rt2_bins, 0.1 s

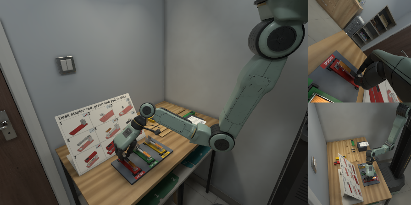R 497 331 837, 25 0 -97, 6 100 2, 2, tips 20 41 149, 22 71 150, 8 53 80, -13 50 72. Base. Camera -30 630 1383, 66 -63 -41, -70 -71 -2

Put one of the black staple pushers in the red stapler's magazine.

0 128 128 128 128 128 128 245 128 126 128 128 130 128 128 128 128 128 128 128 128 128 128
